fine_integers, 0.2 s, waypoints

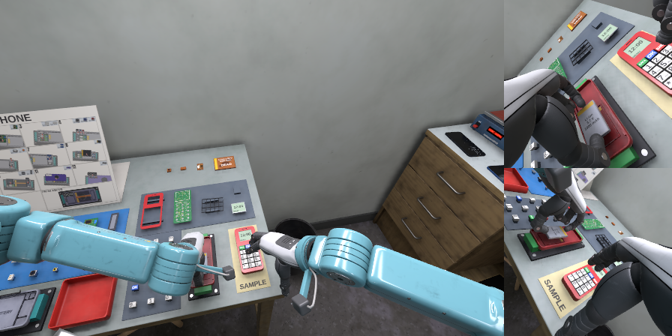R 348 51 908, -11 14 -98, 57 82 6, 96, tips 15 -12 123, 21 106 124, 4 106 125. L 334 215 860, -6 -3 -100, -89 -45 7, 30, tips 16 -16 108, 16 -78 108, 6 -45 63. Base. Camera 119 22 1454, 68 19 -71, 27 -96 0
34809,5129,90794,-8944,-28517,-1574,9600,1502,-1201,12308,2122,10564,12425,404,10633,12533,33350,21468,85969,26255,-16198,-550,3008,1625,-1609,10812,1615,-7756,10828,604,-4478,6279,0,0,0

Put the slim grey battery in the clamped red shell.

34826,5127,90796,-8947,-28519,-1571,9600,1500,-1198,12309,2123,10560,12426,403,10630,12534,33021,21478,85670,26199,-16163,-640,1457,1650,-2153,10724,1684,-7227,10729,606,-4484,6274,-2,-16,0
